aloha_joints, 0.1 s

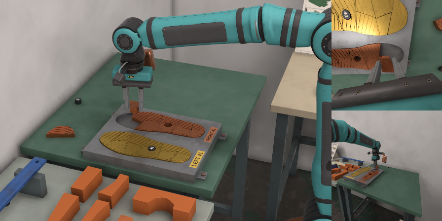R joints -9 1 101 0 78 80, 657 94 86, 0 -1 -100, 95 32 0, 31. Camera -87 1304 930, 40 -76 -52, -89 -46 -1
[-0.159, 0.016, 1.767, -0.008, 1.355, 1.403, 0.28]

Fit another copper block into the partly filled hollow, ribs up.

[-0.192, 0.026, 1.786, 0.001, 1.327, 1.635, 0.00]
